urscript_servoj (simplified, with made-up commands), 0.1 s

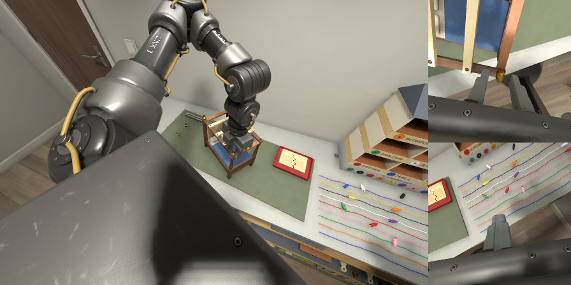R joints 117 55 -126 138 -58 -33 -21, 488 -320 1095, 57 6 -82, 9 -100 -1, 0. L joints 109 34 -118 137 -67 0 -4, 380 235 1051, 0 0 -100, -21 -98 0, 35. Torso joints 846. Base. Head 46 53. Camera 102 53 1533, 42 43 -80, 72 -69 0
right: servoj([2.0362, 0.9602, -2.1987, 2.4074, -1.0096, -0.5751, -0.3601])
right: rq_move(255)
left: servoj([1.9104, 0.6018, -2.0526, 2.3930, -1.1724, -0.0081, -0.0661])
left: rq_move(174)
set_torso([0.846])
set_base([0.000, 0.000, 0.0000])
set_head([0.8042, 0.9263])

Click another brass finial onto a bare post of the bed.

right: servoj([2.0353, 0.9595, -2.1987, 2.4067, -1.0092, -0.5756, -0.3602])
left: servoj([1.9151, 0.6026, -2.0510, 2.3938, -1.1732, -0.0028, -0.0655])
set_base([0.000, 0.000, -0.0003])
